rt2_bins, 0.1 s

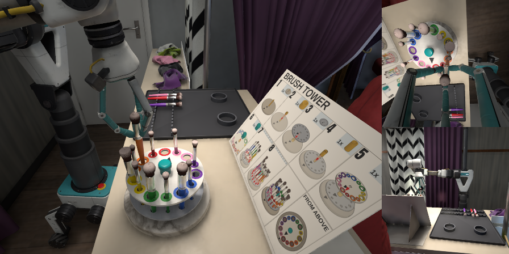R 489 -405 189, 8 11 -99, -85 52 -1, 13, tips 0 -11 199, 13 8 199, -10 7 199. Base. Camera 636 -796 466, -5 83 -56, 100 6 0

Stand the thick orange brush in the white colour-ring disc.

0 128 128 120 128 128 128 255 128 128 128 128 128 128 128 128 128 128 128 128
